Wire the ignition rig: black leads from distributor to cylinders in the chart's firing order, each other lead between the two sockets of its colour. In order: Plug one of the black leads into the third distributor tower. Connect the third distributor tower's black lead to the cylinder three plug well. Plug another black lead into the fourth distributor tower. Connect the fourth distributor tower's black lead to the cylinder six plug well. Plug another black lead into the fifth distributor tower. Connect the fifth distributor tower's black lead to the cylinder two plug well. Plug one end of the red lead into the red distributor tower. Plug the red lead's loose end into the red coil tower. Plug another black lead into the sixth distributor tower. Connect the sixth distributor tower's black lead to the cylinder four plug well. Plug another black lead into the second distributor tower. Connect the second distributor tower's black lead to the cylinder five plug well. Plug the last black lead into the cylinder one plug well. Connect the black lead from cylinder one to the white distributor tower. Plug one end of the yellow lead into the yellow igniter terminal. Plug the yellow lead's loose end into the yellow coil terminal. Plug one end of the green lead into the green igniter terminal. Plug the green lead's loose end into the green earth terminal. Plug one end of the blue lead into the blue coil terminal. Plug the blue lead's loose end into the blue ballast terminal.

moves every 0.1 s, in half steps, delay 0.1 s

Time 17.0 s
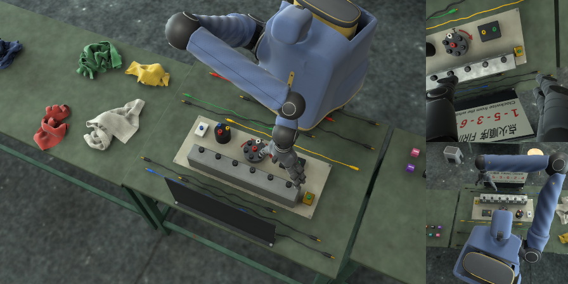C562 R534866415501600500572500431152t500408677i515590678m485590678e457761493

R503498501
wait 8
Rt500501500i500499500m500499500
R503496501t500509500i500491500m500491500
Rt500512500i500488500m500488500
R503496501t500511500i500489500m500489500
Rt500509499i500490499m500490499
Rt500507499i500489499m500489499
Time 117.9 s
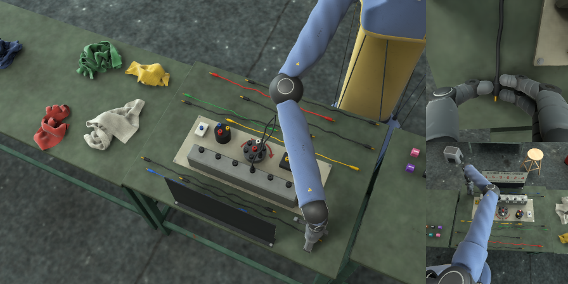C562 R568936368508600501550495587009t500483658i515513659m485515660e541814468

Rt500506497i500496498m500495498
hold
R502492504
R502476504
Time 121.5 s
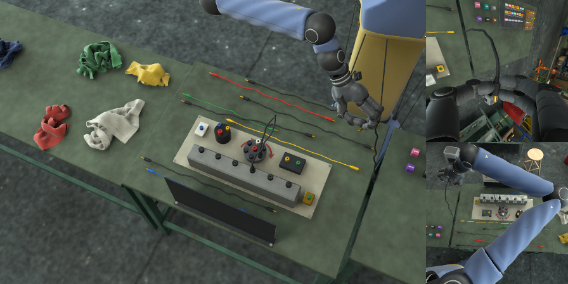C562 R598803422547577456564436458008t500483659i515513660m485514660e484763532

R503498503
hold
hold
B500502496
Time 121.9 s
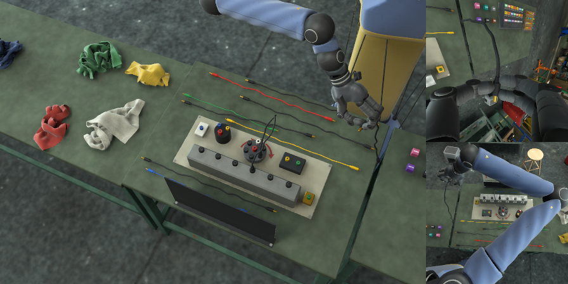C562 R598804422547577457565436458008t500483659i515513660m485514660e484763533

B501510483
B502519465
B503527451
B503532443
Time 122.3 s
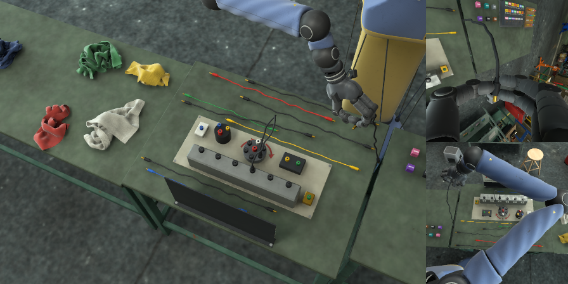C562 R591804426544577453561436453008t500483659i515513660m485514660e487763548

B503533440
B503530444
Rt500506497i500496498m500495498 B502525455
B501517470
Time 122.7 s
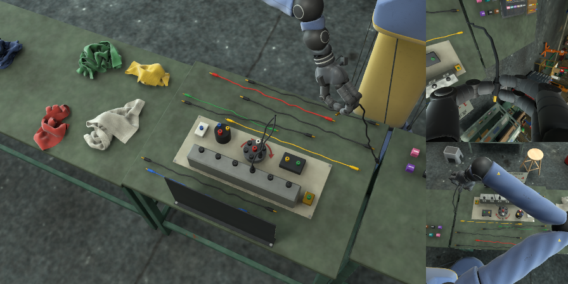C562 R580803438535577446552436443008t500483659i515513660m485514660e497763576

hold
Rt500507496i500495497m500494497
hold
hold
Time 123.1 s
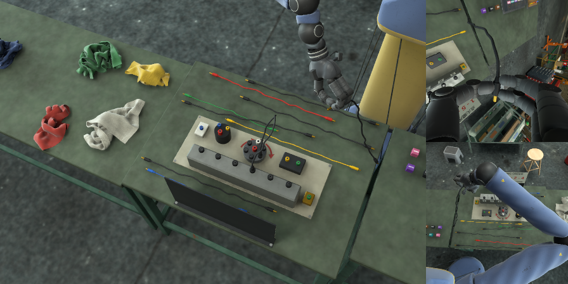C562 R577804441533577445550436442007t500484659i515513660m485514660e498763580

Rt500508496i500493497m500493497
hold
hold
Rt500509495i500492496m500492496
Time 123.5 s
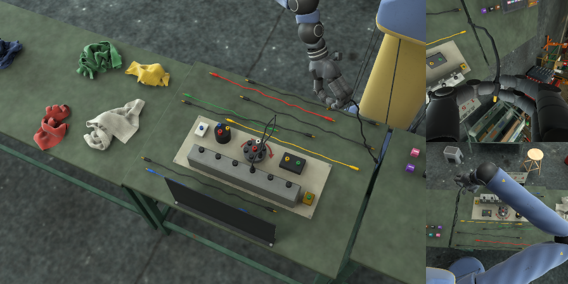C562 R578803441533577445550436442007t500484658i515513660m485514660e498763579

hold
hold
hold
R503498503
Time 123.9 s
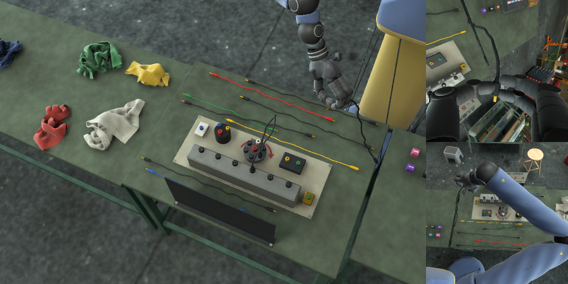C562 R577804441533577445550436442007t500484658i515513660m485514660e498763579

R494502516496506495500
R479508533493510488500
R463512551490514481500
R454518561486518478500
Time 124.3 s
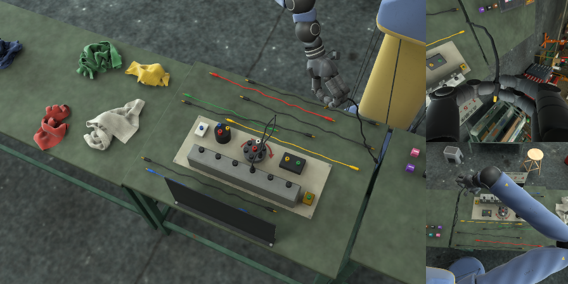C562 R574805445535573441543432441007t500484658i515513660m485514660e498768595

R451520564485520474500
R451522564486518471500
R450526560488518471500
R446538562489518468500
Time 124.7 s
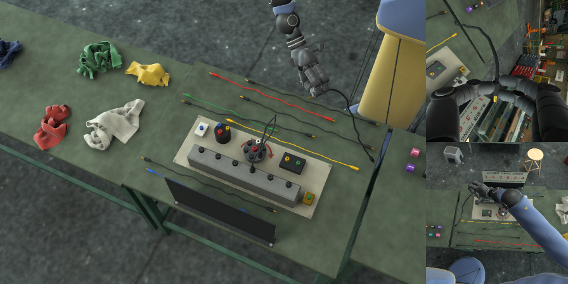C562 R562810459538559429520419444006t500484658i515513660m485514660e505772628

R441552566489520463500
R435566567491522458500
R435578562495520457500
R436588553499518457500
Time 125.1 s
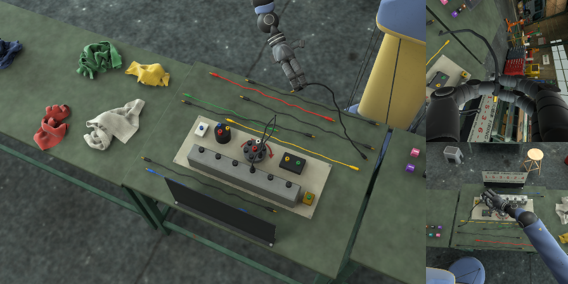C562 R548822473541543419488415449006t500484658i515513660m485514660e516767653

R441594545503518460500
R444600537505516461500
R447602533507514460500
R444600528506514458500
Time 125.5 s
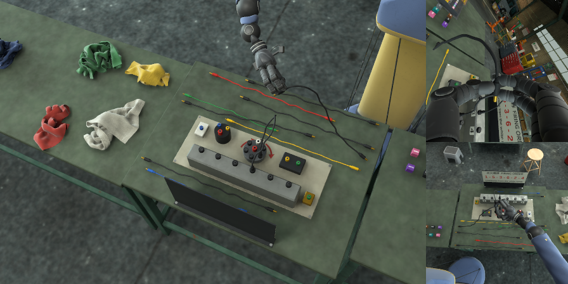C562 R534844482542532415456425450006t500484658i515513660m485514660e517768655

R442602522508514457500
R437600511508514457500
R434598502509514455500
R433594491509512455500e472564429
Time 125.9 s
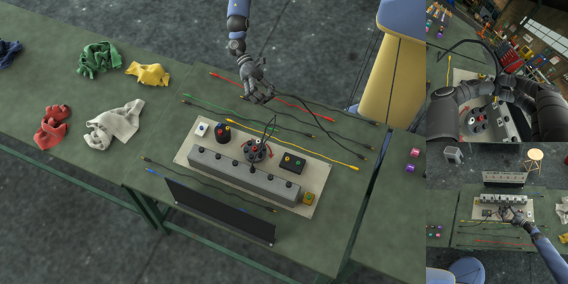C562 R520867486543523412430448452007t500484658i515513660m485514660e512777646

R432592479510510457500
R436588462508510457500
R446588449509510459500
R465578428507508466500
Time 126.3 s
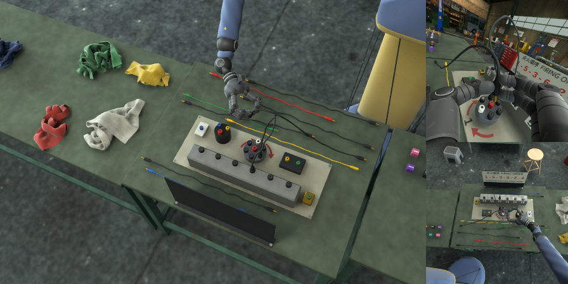C562 R505888480543514411414478454007t500484658i515513661m485514660e507795628

R488566410505506476500
R510554405503504486500e500582409
R524540414501504493500e502560423
R528526432
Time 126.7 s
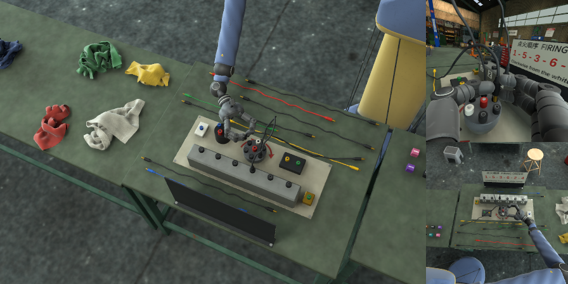C562 R502903462544510411410494456006t500484658i515513661m485514660e507811609

R525518450
R514508472
R507500491
R504496498
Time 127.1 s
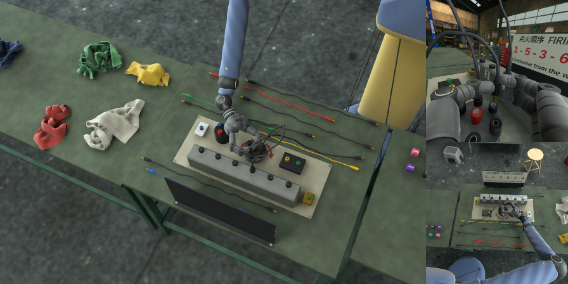C562 R506907453542510410410495457006t500484658i515513661m485514660e507815604

hold
hold
hold
hold
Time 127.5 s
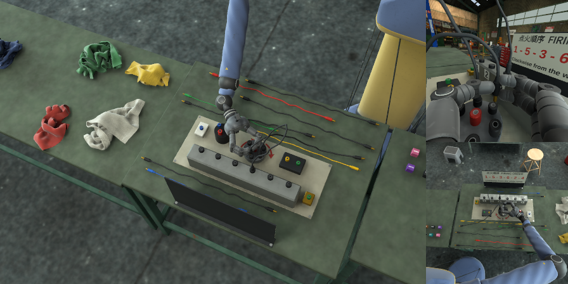C562 R506907453542510410410495457006t500484658i515513661m485514660e507815604

R502496499
hold
hold
hold
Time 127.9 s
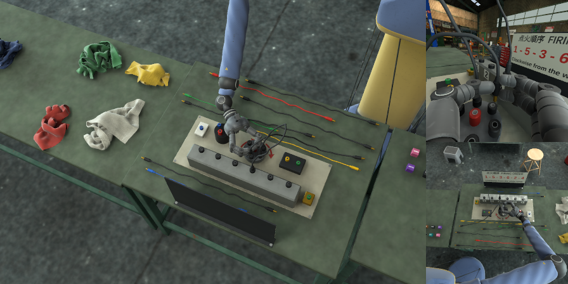C562 R506907452542510410410495457006t500484658i515513661m485514660e507815604

hold
R503498503
R504500505499500498500
R505502507497500499500
R506504508497500499500
R505504507497500499500
